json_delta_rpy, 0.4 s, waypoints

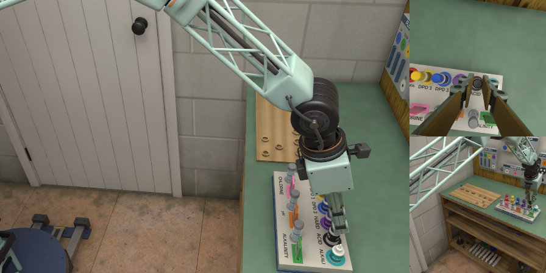R 1137 -87 105, 34 0 -94, 1 -100 0, 21. Camera 887 -667 821, -9 76 -64, 99 11 0

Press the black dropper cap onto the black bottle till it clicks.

{"arm": {"position": {"x": 0.3, "y": 0.0, "z": -7.2}, "grip": 0.21}}
